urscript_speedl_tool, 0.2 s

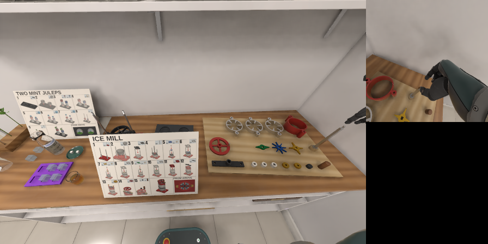R 753 390 374, 0 97 25, 100 1 -3, 13, tips 15 27 124, 15 66 126, 7 44 74, -10 40 67, -22 39 60. Base. Head -3 46. Camera 631, 0 72 69, 100 0 0

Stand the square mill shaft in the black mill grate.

speedl(in_tool([-0.014, 0.007, 0.048, 0.01, 0.01, 0.02]), a=5)
rq_move(221)
set_thumb([0.000, 0.000, 0.000])
set_index([0.000, 0.000, 0.000])
set_middle([0.000, 0.000, 0.000])
set_ring([0.000, 0.000, 0.000])
set_little([0.000, 0.000, 0.000])
set_base([0.000, 0.000, 0.00])
set_head([0.00, 0.00])
